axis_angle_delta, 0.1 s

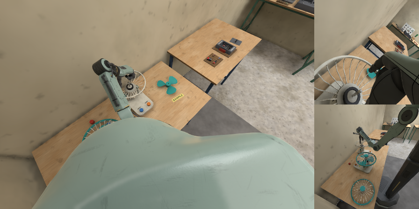R 673 -51 245, 0 0 -100, 46 -89 0, 82, tips 19 -13 147, 20 125 148, 8 52 90, -13 49 80. Base. Camera 88 -26 915, 42 -19 -89, -40 -92 0

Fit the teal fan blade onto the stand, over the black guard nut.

position: 0.0 -0.2 0.6; rotation: 0.00 0.01 1.00 0.5; gripper: 7.5; thumb: 0.0 0.8 0.1; index: -0.1 -0.8 0.1; middle: 0.0 0.0 0.0; ring: 0.0 0.0 0.0
base: 0.0 0.0 0.0
